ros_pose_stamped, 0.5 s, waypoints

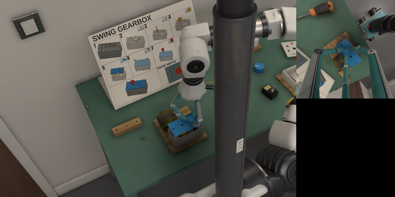R 395 -133 111, 0 0 -100, -42 91 0, 19, tips 0 -14 199, 14 9 199, -13 9 199. Base. Camera -141 218 1055, 57 -22 -79, -44 -89 -7
pose: {position: {x: 0.3954, y: -0.1332, z: 0.1106}, orientation: {x: 0.217, y: -0.976, z: -0.002, w: 0.000}}
gripper: {position: 0.0186}
thumb: {thumb_x: 0.0000, thumb_y: -0.0145, thumb_z: 0.1985}
index: {index_x: 0.0143, index_y: 0.0086, index_z: 0.1987}
middle: {middle_x: -0.0133, middle_y: 0.0085, middle_z: 0.1988}
base: {forward: 0.0000, left: 0.0000, turn_left: 0.000}

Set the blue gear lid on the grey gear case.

pose: {position: {x: 0.3967, y: -0.1355, z: 0.0975}, orientation: {x: 0.202, y: -0.979, z: -0.008, w: -0.001}}
gripper: {position: 0.0031}
thumb: {thumb_x: 0.0000, thumb_y: -0.0050, thumb_z: 0.1956}
index: {index_x: -0.0026, index_y: -0.0004, index_z: 0.1917}
middle: {middle_x: 0.0022, middle_y: 0.0008, middle_z: 0.1928}
base: {forward: 0.0000, left: -0.0001, turn_left: 0.000}
